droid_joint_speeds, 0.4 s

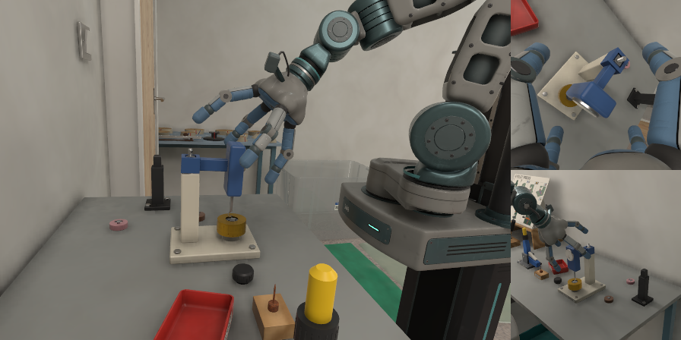R joints -71 109 -21 140 -25 26 70, 457 53 195, 63 -1 -78, 0 -100 1, 155, tips 0 -87 158, 88 0 158, 0 87 158, -87 0 158. Torso joints 533. Base. Camera 564 603 297, -24 -94 -25, -97 23 6

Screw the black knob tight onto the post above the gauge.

[-0.16, 0.05, -0.09, -0.42, -0.07, 0.66, 0.16, 0.25, 0.000, 0.031, 0.000, -0.032, 0.000, 0.001, 0.000, -0.031, 0.001, 0.032, 0.000, 0.001, -0.001, 0.000, 0.000, 0.000]
